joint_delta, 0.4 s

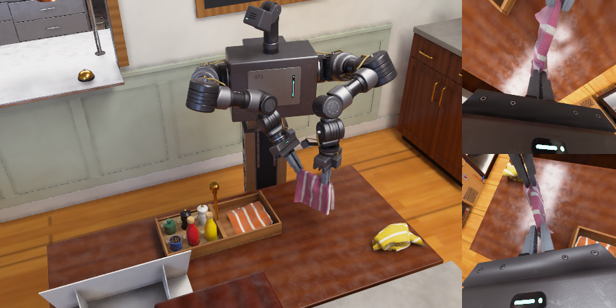R joints 109 10 -106 128 -56 -32 -20, 470 29 216, 47 45 -76, 69 -72 0, 9. L joints 115 10 -117 90 -68 25 33, 553 108 215, 0 0 -100, -69 73 0, 3. Torso joints 767. Base. Camera 1843 -321 1272, -82 6 -57, 11 99 -4

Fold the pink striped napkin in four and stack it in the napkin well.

R499500500501500499500498 L500499501501500499501501 B503500365
